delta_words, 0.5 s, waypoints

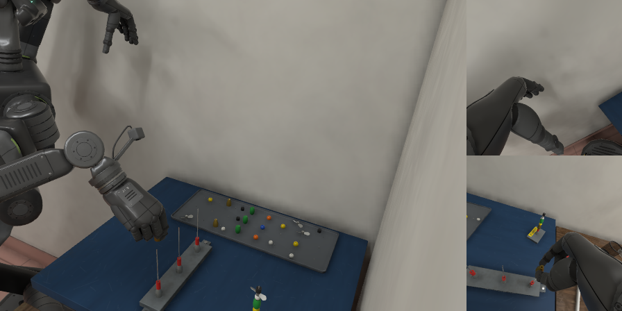R -127 506 622, 19 95 24, 78 0 -62, 2, tips 15 34 124, 16 58 126, 6 45 65, -10 41 57, -21 41 52. L -303 224 1084, -5 99 9, -44 6 -90, 96, tips 15 12 123, 21 -106 124, 4 -106 125, -13 -107 122, -28 -104 102. Base. Camera 693, 3 45 89, 100 -6 0

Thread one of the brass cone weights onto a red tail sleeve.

R left 4 down 14 near 10 tipaway 0 close 2t501508498i501493498m500500500r500500500l500500500 L right 1 tipaway 0 B500500500
